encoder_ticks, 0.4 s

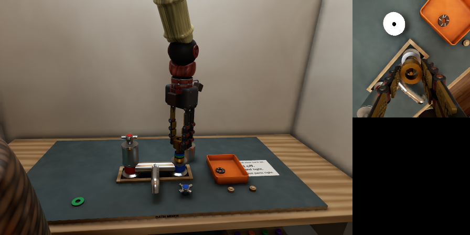R joints 20 39 34 75 0 32 -168, 622 -218 140, 0 0 -100, -54 -84 0, 41. Torso joints 417. Base. Camera -3 -287 448, 93 12 -34, 14 -99 3
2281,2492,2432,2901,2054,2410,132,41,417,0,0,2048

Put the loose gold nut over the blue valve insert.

2280,2503,2435,2895,2053,2399,133,32,417,0,0,2048
